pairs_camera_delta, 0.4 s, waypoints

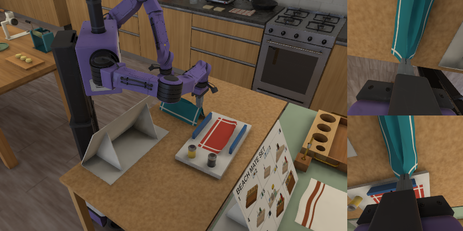R 136 -57 1402, 0 79 62, 57 -51 65, 2. L -42 -135 1501, 1 79 61, -57 50 -65, 2. Base. Camera 1724, 0 -79 -61

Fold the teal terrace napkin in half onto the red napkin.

R: position x=-1 y=-56 z=-41 rotation rx=+0.0 ry=+1.6 rz=+1.9 grip=-2 | L: position x=+4 y=-59 z=-35 rotation rx=+0.0 ry=+1.6 rz=+2.1 grip=-2 | base forward=+0 left=+0 turn_left=+0.0
